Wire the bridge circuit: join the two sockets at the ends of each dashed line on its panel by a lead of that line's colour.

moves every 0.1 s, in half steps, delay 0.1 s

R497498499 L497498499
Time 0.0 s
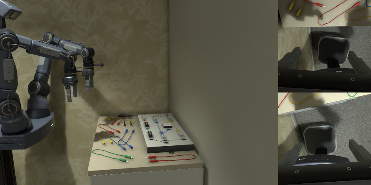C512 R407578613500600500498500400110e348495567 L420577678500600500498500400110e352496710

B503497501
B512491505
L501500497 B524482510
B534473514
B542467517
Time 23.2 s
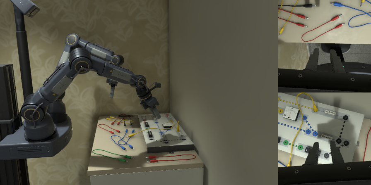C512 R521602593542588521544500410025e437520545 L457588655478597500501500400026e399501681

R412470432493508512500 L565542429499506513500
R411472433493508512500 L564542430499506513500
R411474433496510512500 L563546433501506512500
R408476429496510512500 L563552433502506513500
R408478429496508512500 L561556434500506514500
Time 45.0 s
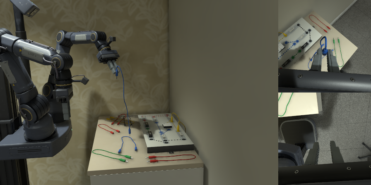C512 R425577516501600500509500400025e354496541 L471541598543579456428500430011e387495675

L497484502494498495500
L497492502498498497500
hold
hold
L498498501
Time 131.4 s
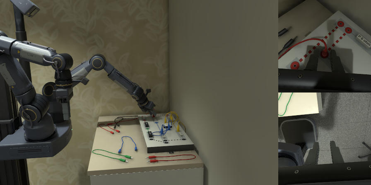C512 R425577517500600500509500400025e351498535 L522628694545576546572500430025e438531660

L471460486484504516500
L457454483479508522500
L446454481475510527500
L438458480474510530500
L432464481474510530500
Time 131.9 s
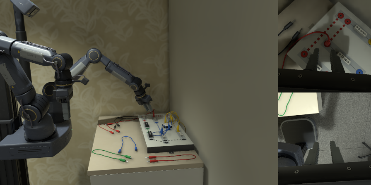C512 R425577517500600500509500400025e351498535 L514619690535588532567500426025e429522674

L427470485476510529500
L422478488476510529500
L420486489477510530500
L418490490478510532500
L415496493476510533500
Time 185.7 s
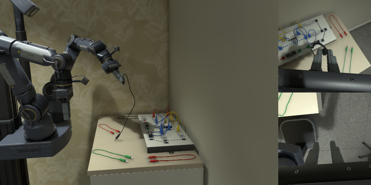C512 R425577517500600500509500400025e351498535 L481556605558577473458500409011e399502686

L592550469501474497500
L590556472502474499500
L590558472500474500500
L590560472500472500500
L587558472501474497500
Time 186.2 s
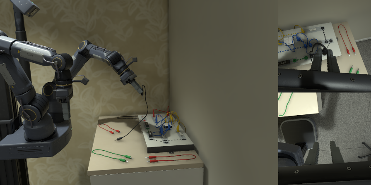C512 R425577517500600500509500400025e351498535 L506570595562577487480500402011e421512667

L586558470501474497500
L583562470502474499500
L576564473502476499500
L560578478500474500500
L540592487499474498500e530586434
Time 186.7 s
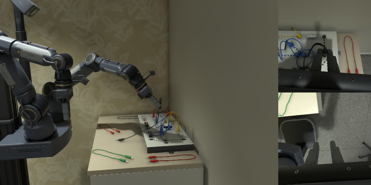C512 R425577516500600500509500400025e351498535 L527588586564577502503500400011e435530643

L521604495501474497500
L510610500502476499500
L503598501500480500500
L499584503500484500500
L498560504500490500500
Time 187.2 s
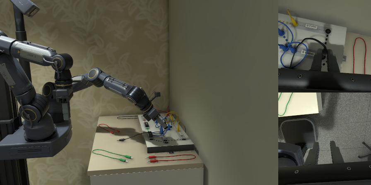C512 R425577517500600500509500400025e351498535 L532615584562577515524500403011e440551629

L497542502
L497522502
hold
hold
hold
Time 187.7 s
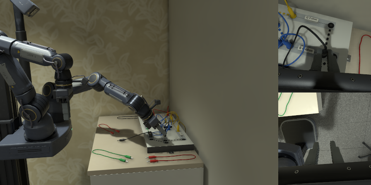C512 R425577517500600500509500400025e351498535 L532623584562577517527501404011e441557626

hold
hold
L498498504
hold
L498496504
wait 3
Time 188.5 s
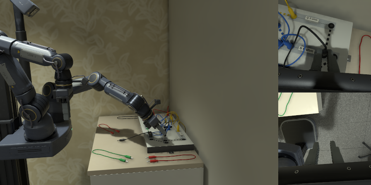C512 R425577517500600500509500400025e351498535 L532622584562577517527500404011e441556626

L498500501
L499504503
L499508503
L499508503
L497508502
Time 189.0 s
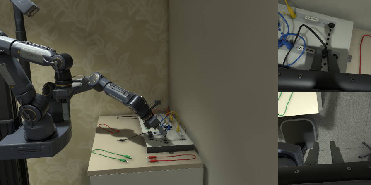C512 R425577517500600500509500400025e351498535 L532624584561577517527501404011e441557626

L497508502
L497510502
L498510501
L497510502
L496512501
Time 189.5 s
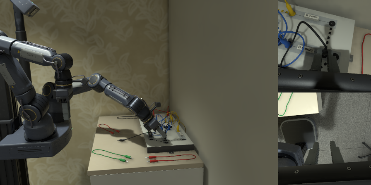C512 R425577517500600500509500400025e351498535 L532626585562577517527501404011e441558626

L494516502499500503500
L494514502
L492518503499500506500
L492520503
L492524503
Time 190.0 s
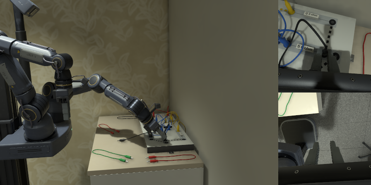C512 R425577517500600500509500400025e351498535 L532628585562577517527500404011e441559626

L491524501
L491526501
L489530502500500507500
L489534502500500510500
L488538503
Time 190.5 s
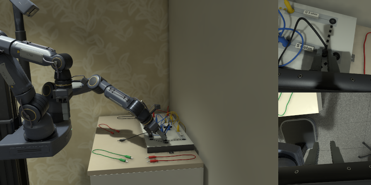C512 R425577517500600500509500400025e352498535 L532629585562576518527500404011e441560625

L501500502500500500500
hold
hold
hold
hold
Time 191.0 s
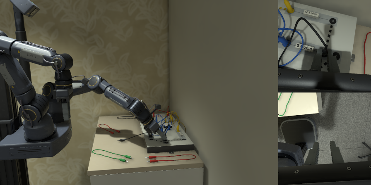C512 R425578516500600500509500400025e351498535 L532629584562577518527501404011e441560625

L499498503
L499496503
hold
hold
L499494503499500498514
hold
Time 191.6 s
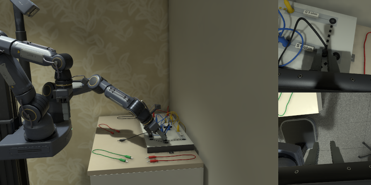C512 R425577517500600500509500400025e351498535 L532629584562577518527501404011e441560625

hold
L497500499
L490488500501500502500
L478466500499502506500
R502502511501502504500 L463442506497504509500
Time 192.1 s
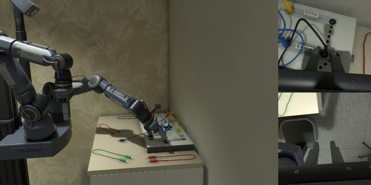C512 R425577517500600500509500400025e351498535 L532628585562577518527501404025e441559625

R509508528499504513500 L447430519496504512500
R523516552498506518500 L436426534496502515500
R536524575497506521500 L431434545496502515500
R546532589499508523500 L425440553496504515500e483420582
R546534592500508522500 L427452560498504516500e479432582
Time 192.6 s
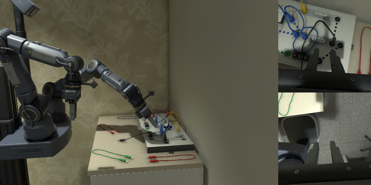C512 R430581526488599499505500400025e364496532 L518611590554583513524500403025e438537639

R546536592500506522500 L429456566498504516500
R545536591501506519500 L425460568497504514500
R545536591501506519500 L426464572497502514500
R544538593501506519500 L426466577497502514500
R546540592502506518500 L428470576496504515500
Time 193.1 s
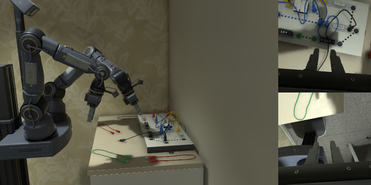C512 R443591551468595500498499400025e395498533 L499600607544590509520500402025e429519660

R546542592502508518500 L428472578498504516500
R546544592502506518500 L428474578498502516500
R545544588502506518500 L429478580497502514500e442474571
R545546588502506518500 L429478580497504514500e436476570
R545548588502506518500 L430478582497504514500e432476561
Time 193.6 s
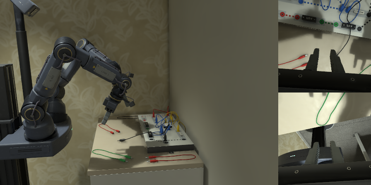C512 R455602575452588503493500400025e424509543 L481593627533594506518500402025e414509679

R543552584502506518500 L430478579497504514500
R542556583504508519500 L431480581498504516500
R541560578504508519500 L430480579500504514500
R542566576505508521500 L430480582499502513500
R533564562504506519500 L430480579497502514500
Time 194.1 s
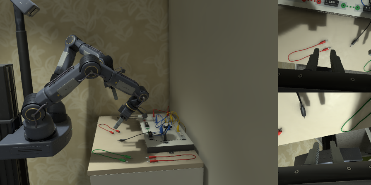C512 R467617597437577508487500401025e446531559 L463587648521598503514500401025e393502692

R523562545502506518500 L430478582498504516500
R512548525503506512500 L430476579498504516500
R505532511504504509500 L432474578498504516500
R501516502 L435474571500504514500
R499506498 L444476560499502513500
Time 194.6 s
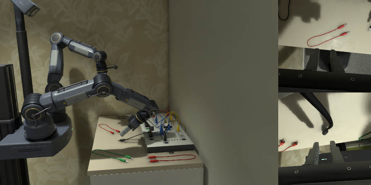C512 R473631608427567513482500402025e456553568 L445582669509600500511499401025e369497691

L458480545500502510500
L471484532500502507500
L482490517
hold
L497498499501500502500
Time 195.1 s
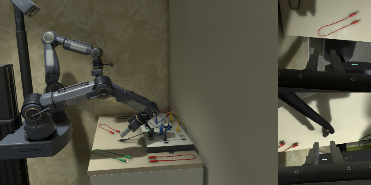C512 R473632608426566514482500402025e456555568 L435577680501600499509499400025e359495687

hold
hold
R499510496499510503500
R499520491499520503500
R499528491501524502500
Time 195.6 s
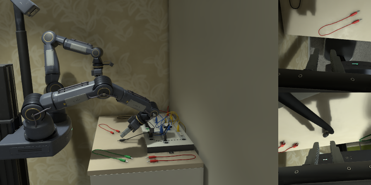C512 R473633608426566515479500402025e456555568 L435577680501600500509500400025e359495687

R499528496501522502500
R499522498501516502500
R499514498501510502500 L497500499
R497506499
hold
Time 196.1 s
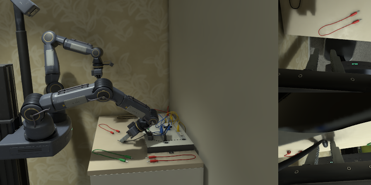C512 R473639607429564528463500407025e457557562 L435577680501600500509500400025e359495687

hold
hold
R497502499500500500475
hold
hold
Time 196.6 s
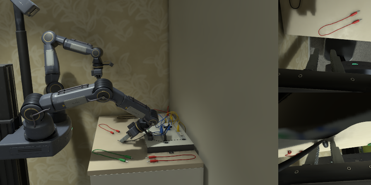C512 R473639607428564529463500407025e457557562 L435577680501600500509500400025e359495687

hold
hold
hold
R497490499497500495500
R500466500493500486500
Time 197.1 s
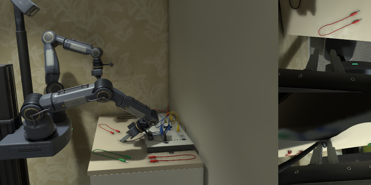C512 R473639607429564529463500407010e457557562 L435577680501600500509500400025e359495687

R504438499491500477500
R509416499490498471500
R515410497487498467500
R524408496485500464500
R530416494485500467500
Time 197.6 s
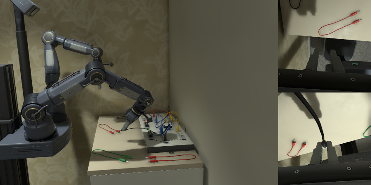C512 R476621607447582521463500407010e449536562 L435577680500600500509500400025e359495687

R537420494486500466500
R544426494486500466500
R549430493485500464500
R553436493485500464500
R556442491485500464500
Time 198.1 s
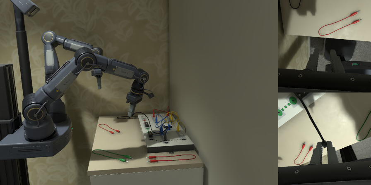C512 R488601606475596510463500407010e438520564 L435577680500600500509500400025e359495687

R559450491486500466500
R564456490486502466500
R564462490486502466500
R567468488485502464500
R564476488485500464500
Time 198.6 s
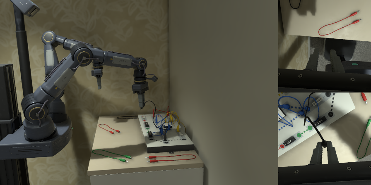C512 R505589603506600497462500408010e433515569 L435577680501600500509500400025e359495687

R567482488485500464500
R568488485486502466500
R569494487486502466500
R574504484487502470500
R586514480489500476500
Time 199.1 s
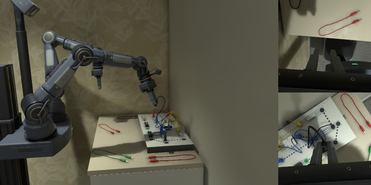C512 R523586600537592484461500408010e432515575 L435577680501600500509500400025e359495687

R593528473493502483500
R592542471494502485500
R582554471495502486500
R570566472495500486500
R559578472494500487500
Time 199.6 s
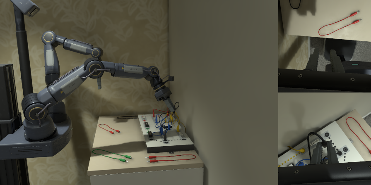C512 R547597594549584478459500409010e444532580 L435577680501600500509500400025e359495687

R544588472494502487500
R529586475497502488500
R514576478498502489500
R506556484498500494500
R500538490498500497500
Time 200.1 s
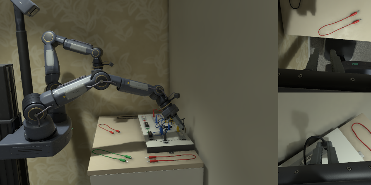C512 R556618588557578474458500409010e451547582 L435577680501600500509500400025e359495687

R498524494
hold
hold
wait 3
R498496497
hold
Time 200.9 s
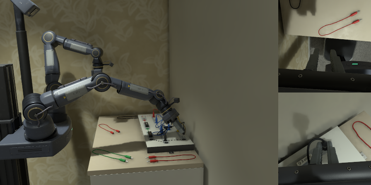C512 R557622587558577473458500409010e452550583 L435577680501600500509500400025e359495687

hold
hold
R497502499
R499506498
R500508500
R500510500
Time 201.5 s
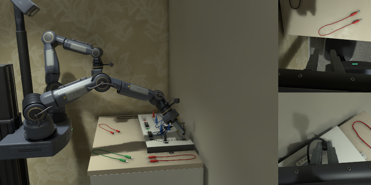C512 R557623587558577473458500409010e452550583 L435577680501600500509500400025e359495687

R497510499
R497510499
R497510499
R499510498
R499510498
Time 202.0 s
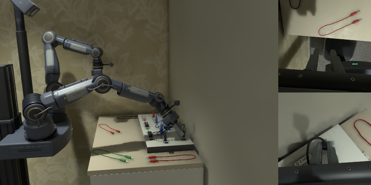C512 R557626587558577473458500409010e452552583 L435577680501600500509500400025e359495687

R496512498
R496516498
R495518496501502502500
R493520497501502504500 L499498498
R493520497
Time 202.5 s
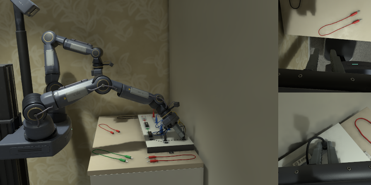C512 R557628587558577473458500409010e452553584 L435577680501600500509500400025e359495687

R493524497
R492528496
R492532496502500506500
R489536495501502509500
R488538493
